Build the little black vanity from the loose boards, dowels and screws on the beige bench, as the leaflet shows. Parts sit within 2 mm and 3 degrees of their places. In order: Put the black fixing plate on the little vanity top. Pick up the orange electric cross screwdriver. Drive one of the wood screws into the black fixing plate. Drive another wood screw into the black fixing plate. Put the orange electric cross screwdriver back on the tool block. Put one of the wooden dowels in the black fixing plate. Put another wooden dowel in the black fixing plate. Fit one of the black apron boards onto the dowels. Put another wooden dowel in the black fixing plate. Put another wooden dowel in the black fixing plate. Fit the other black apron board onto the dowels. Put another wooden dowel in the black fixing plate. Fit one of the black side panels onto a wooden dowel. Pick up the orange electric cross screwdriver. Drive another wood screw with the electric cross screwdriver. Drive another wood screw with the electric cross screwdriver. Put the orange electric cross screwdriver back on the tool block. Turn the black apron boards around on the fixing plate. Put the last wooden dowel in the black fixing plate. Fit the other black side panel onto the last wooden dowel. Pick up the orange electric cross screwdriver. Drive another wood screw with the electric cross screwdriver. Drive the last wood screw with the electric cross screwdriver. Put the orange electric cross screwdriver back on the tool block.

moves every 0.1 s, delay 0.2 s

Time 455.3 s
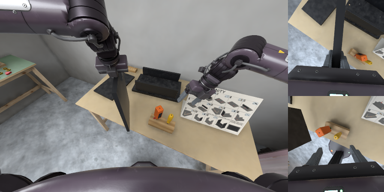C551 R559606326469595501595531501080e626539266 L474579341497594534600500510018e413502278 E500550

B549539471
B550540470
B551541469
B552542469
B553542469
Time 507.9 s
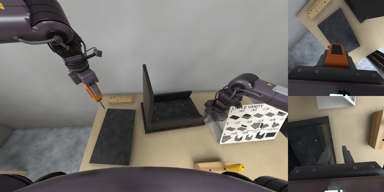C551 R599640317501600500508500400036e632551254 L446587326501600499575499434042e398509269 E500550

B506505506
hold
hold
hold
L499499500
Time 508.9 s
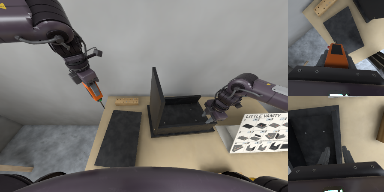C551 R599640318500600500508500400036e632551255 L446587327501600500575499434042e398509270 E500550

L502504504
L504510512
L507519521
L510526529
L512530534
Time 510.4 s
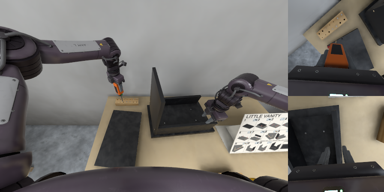C551 R599640318500600500508500400036e631551254 L462626369500600499574499433042e429532305 E500550

L505512514e529524507
L501504506e518514503
L499500500
hold
hold
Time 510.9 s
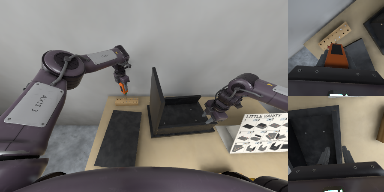C551 R599640317500600500508500400036e631551254 L466636381500600500574499433042e444545310 E500550

hold
hold
L499498496
hold
L498498496
hold
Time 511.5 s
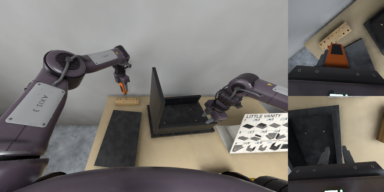C551 R599640318500600500508500400036e631551254 L466636381500600500574499433042e445545310 E500550

hold
hold
L498502498
L497505497
L496507497501500500500
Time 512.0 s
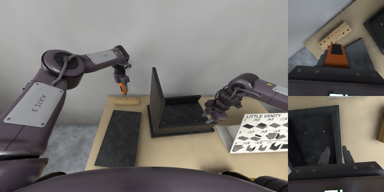C551 R599640318500600500508500400036e631551254 L466636381500600500574499433042e444545310 E500550

L496508497
L497508497
L498507497e506514501
L499505498
L498505497
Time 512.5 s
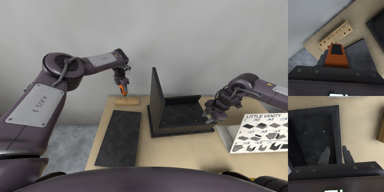C551 R599640318500600500508500400036e631551254 L465641380500600500574500433042e443547310 E500550

L498505497
hold
L499501498
L499499497
L499494497
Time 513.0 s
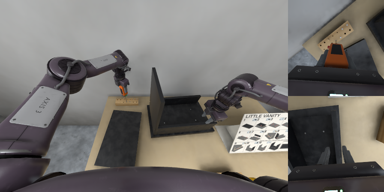C551 R599640318500600500508500400036e631551255 L464642381500600501574500433042e443550311 E500550

L499488497
L499483497
L499481497
L498481497
L498483497
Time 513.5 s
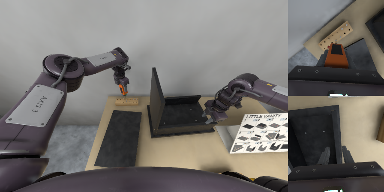C551 R599640317500600500508500400036e631551254 L465639380500600500574500433042e443547310 E500550

L499487498
L499492498
L499495497
hold
hold
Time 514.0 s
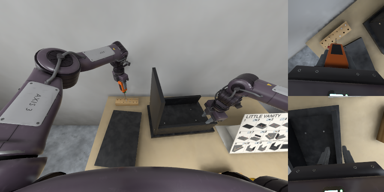C551 R599640318500600500508500400036e631551254 L465632381500600500574500433042e442544309 E500550

hold
R498505498 L493497493500499498500
R496511497 L486495487500499495500
R493515496 L476492479500500492500
R492518496 L470492472500500488500
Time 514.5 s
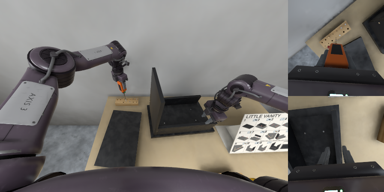C551 R598642317500600500508500400036e631551254 L463631379502600500575499434042e439543309 E500550

R494517495500499500500 L473495467500499484500
R496512496 L482501463501499482500
R498506498 L496510460501499479500
L508518459500499475500
L514523458500499473500
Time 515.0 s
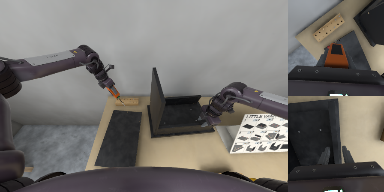C551 R596651316500600500509500400036e631553257 L452630363529596502573479434042e405542297 E500550

L516524458500498473500
L517524457501498472500
L517524456501499472500
L516524456501499472500
L515523457501499472500
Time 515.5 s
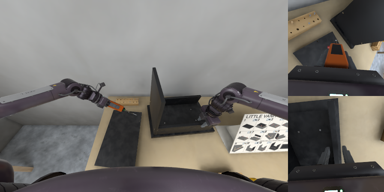C551 R596651316500600500509500400036e631553257 L460643340572569504555446436042e383558275 E500550

L515523457501498472500
L514523457501498473500
L513522458500499474500
L511520462500499476500
L508515470501499482500
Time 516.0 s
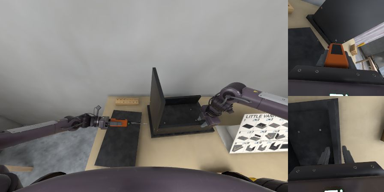C551 R596651317500600500509500400036e631553258 L468656318597524507523426437042e380574263 E500550

L505509480501499489500
L503504490501500494500
hold
hold
hold
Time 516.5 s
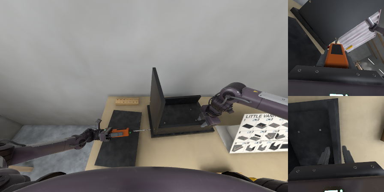C551 R596651317500600500509500400036e631553258 L471662307600499508505423436042e385589259 E500550

hold
hold
L501498500
hold
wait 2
R500503499 L502499499
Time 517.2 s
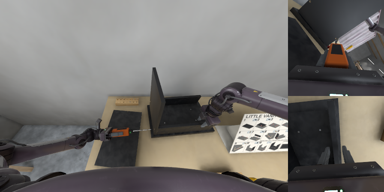C551 R596651317500600500509500400036e631553258 L471662307600500508505423436042e385589259 E500550

R500508499 L503499499
R501514499 L505499499
R502518498 L507498500
R501519498 L509498500
R500516499500501500500 L508499499
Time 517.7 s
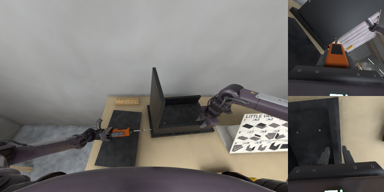C551 R596655317500600500508500400036e631554259 L472662307600500508505423436042e385590260 E500550

R500510499 L506499499
R500505499500500500500 L503499499
R500502499
hold
hold
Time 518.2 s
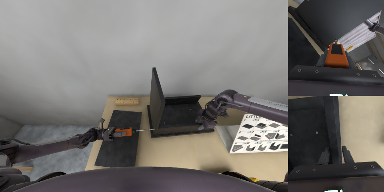C551 R597662316500600500508500400036e630556262 L476662307600500508505423436042e386590260 E500550

R500499499500500500464
hold
hold
L500498499
hold
hold
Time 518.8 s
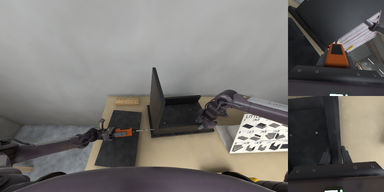C551 R597663317500600500508500400022e630556262 L476662307600500508505423436042e386590260 E500550

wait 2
L500499499
R499501497
R498503496
R497506496
R496509496
R495510496
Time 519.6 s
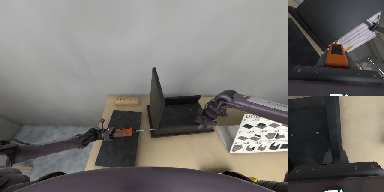C551 R597663317500600500508500400018e630556262 L476662307600500508505423436042e386590261 E500550

R495512496
hold
hold
hold
hold
L499499501
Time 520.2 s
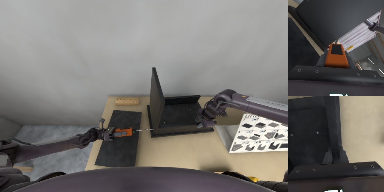C551 R597663318500600500508500400018e629556264 L476662308600500508505423436042e386591262 E500550

hold
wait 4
L501498500
L503498500e501499505
R494512496 L504499501
L505499501
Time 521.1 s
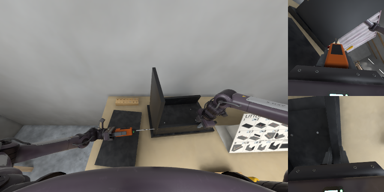C551 R597663318500600500508500400018e629556264 L476662308600500508505423436042e386591262 E500550

L505499500
L505499500
L505499501
L505499501
L505499500
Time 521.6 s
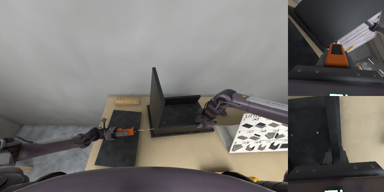C551 R597662318500600500508500400018e629556264 L479661308600500508505423436042e387591264 E500550

L504500500
hold
hold
hold
L501499500
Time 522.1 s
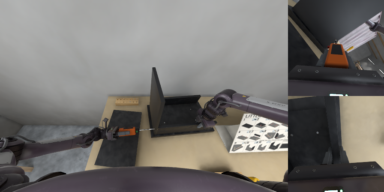C551 R597662318500600500508500400018e629556264 L481661309600500508505423436042e388592264 E500550

L504499500
L507499501
L510498501
L512498501
L514498501
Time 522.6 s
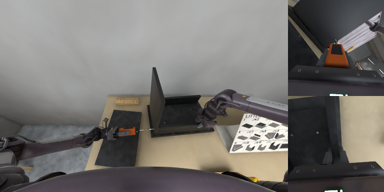C551 R597662318501600500508500400018e630556263 L482662309600500508505423436042e388592265 E500550

L516497501
L517497500
L518497500
L518497501
hold
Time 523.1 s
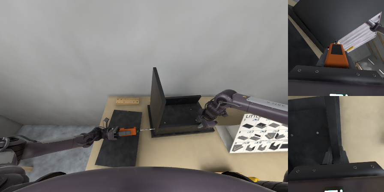C551 R598662318501600500508500400018e630556263 L483662309600499508505423437042e389592265 E500550

L518497501
L519497501
hold
hold
hold
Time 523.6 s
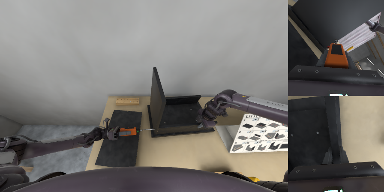C551 R598663318501600500508500400018e631556264 L483662309600499508504423437042e390593265 E500550

hold
L518497502
L518497502
L518497501
L518497501
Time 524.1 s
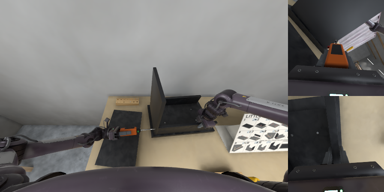C551 R598663318501600500508500400018e631556264 L484662309600499508504423437042e390593265 E500550

L518497501
hold
L518497501
L518497502
hold
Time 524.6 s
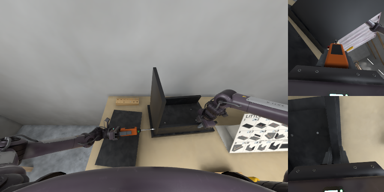C551 R598663318501600500508500400018e631556264 L484662309600499508504423437042e390593265 E500550

L518497501
L518497501
hold
hold
L518497502
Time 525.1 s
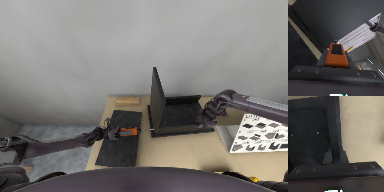C551 R598663318501600500508500400018e631556264 L485662309600499508504422437042e390593265 E500550

hold
L518497501
L518497501
hold
hold
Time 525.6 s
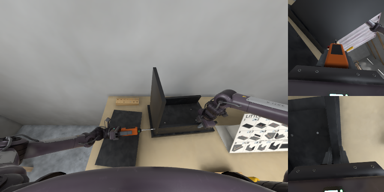C551 R598663318501600500508500400018e631556264 L485662309600499508504422437042e390593266 E500550

L518497502
hold
L518497501
L518497501
hold
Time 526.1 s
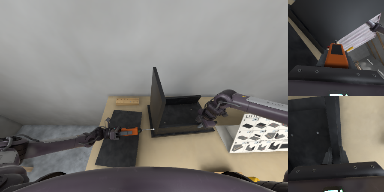C551 R598663318501600500508500400018e631556264 L486662309600499508504422437042e391593266 E500550

L518497502
hold
L518497501
L518497501
hold
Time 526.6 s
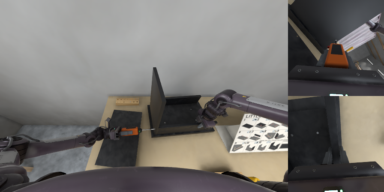C551 R598663318501600500508500400018e631556264 L486662309600499508504422437042e391593266 E500550

L518497502
hold
L518497501
L518497501
hold
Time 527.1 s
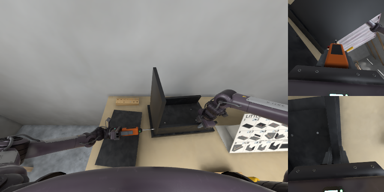C551 R598663318501600500508500400018e631556264 L487662309600499508504422437042e391593266 E500550

hold
hold
L518497502
hold
hold
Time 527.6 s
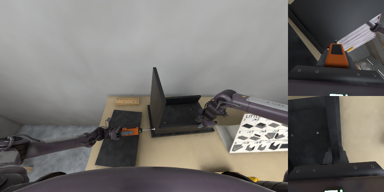C551 R598663318501600500508500400018e631556264 L487662309600499508504422438042e391594266 E500550

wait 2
R495510496 L512497501
R496508496500500501518 L506497500
R497505496 L498497499
R498503496 L488497499
R499501496 L479497501501499501500
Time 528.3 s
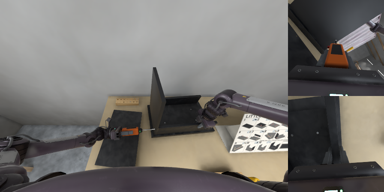C551 R597662318501600500508500400018e630556263 L486662309600499508504422438042e390593265 E500550

R500499496 L474497504499499504500
R500497498500500501500 L480493514499500510500
L488491526499500517500
R501499500 L496487538498500523500
R501498500 L500485544497501527500
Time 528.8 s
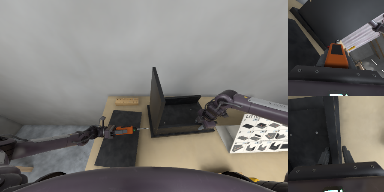C551 R597662316501600500508500400036e630556261 L476660312599508509512423437042e385586264 E500550

R500491499 L500484546498501529500
R500484498 L499483546498500529500
R500477499 L498482546498500528500
R499473499 L498481546498500528500
R500478499e501492498 L498481546498500529500e537469548
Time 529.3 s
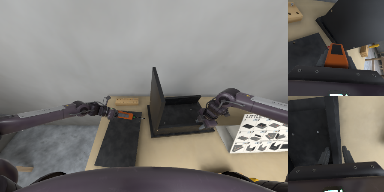C551 R597658316500600500508500400036e630555259 L475653335583556507548436440042e384568275 E500550

R500485499 L497481547498500529500
R500493499 L497480547498500529500
R500498498 L497480545498499528500
L497481541498499526500
L497482536498500523500
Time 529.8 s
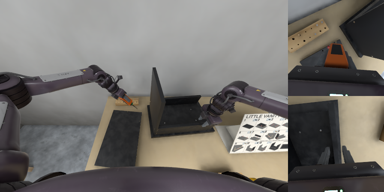C551 R597649316500600500508500400036e631553257 L473643361541591504575469441042e406552299 E500550

L499484529499500518500
L499488521500500513500
L499493510500500507500
L499497502
hold
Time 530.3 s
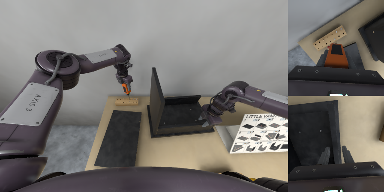C551 R596649316500600500508500400036e631553256 L472635380502600501582499442042e444545310 E500550

hold
hold
L500499497500500501500
L500499497
L500502497
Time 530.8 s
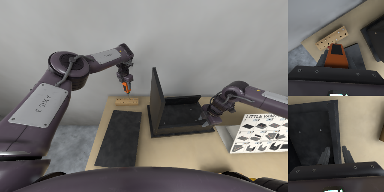C551 R596649316500600500508500400036e631553256 L472634381500600501582500442042e448546310 E500550

L499505496
L499509495500499499500
L498511495
L499511496499499500500
L500509497
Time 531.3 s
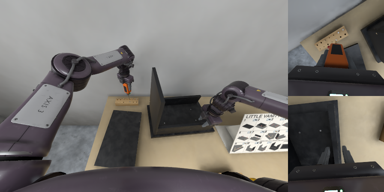C551 R596649316500600500508500400036e631553256 L472637381500600501582501443042e448548310 E500550

L500507497
L499504497
L498504497
L498505497
hold
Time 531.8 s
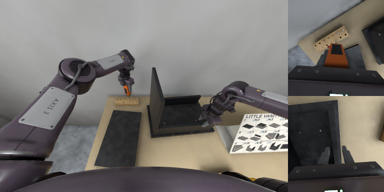C551 R596649316500600500508500400036e631553256 L473642381500600500582500443042e450551310 E500550

L499504496
R499499500 L499499496
L498496496
L498491497
L499485497
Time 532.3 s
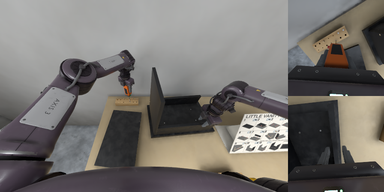C551 R596649316500600500508500400036e631553257 L473642381500600500582500443042e451552310 E500550

L499482497
L499483497
L498483497
L498485497
L498489497
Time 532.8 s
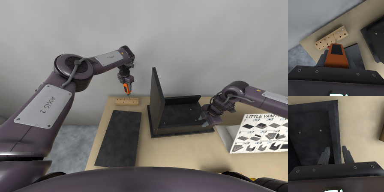C551 R596649316500600500508500400036e631553256 L473636381500600500582500443042e450548310 E500550

L499492497
hold
hold
hold
hold
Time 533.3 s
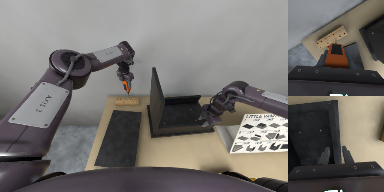C551 R596649316500600500508500400036e631553256 L473631381500600500582500443042e450545310 E500550

hold
L498499495
L498499493
hold
hold
hold
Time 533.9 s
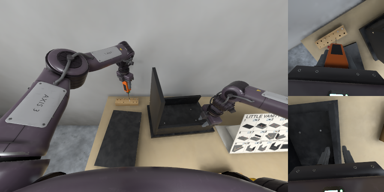C551 R596649316500600500508500400036e631553256 L473631380500600500582500443042e448544310 E500550

hold
R495498504500500501500 L498499495501500496500
R489496511500500503500 L497499493501500490500
R481493519500500505500 L495498491501500481500
R475491526499500506500 L496497490502500474500
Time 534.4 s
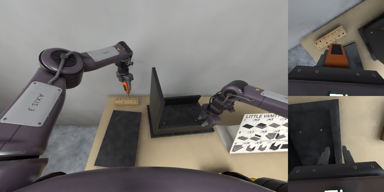C551 R595649318499600500508500400036e630552257 L472631379504600501582497443042e444544310 E500550

R471489531499500507500 L497496488503500471500
R470489534499500508500 L498496488503500469500
R473490533500500508500 L499497489503500471500
R476491529500500507500e483496527 L498498489502500475500
R482493521500500505500e486496521 L499501491502500482500
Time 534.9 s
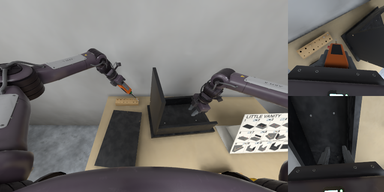C551 R582644334486599498508499400036e625551271 L472631374552586505571460443042e413550302 E500550

R489495513500500503500e489498515 L499502495501500489500
R494497506500500502500 L500501497
hold
hold
hold
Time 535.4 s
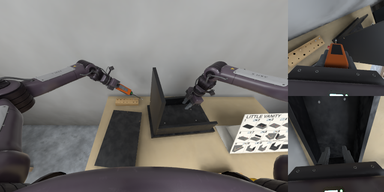C551 R575641343479598498508499400036e619549280 L471632372570571506560445442042e402558295 E500550

R500499498
hold
L500498499
L501498500
hold
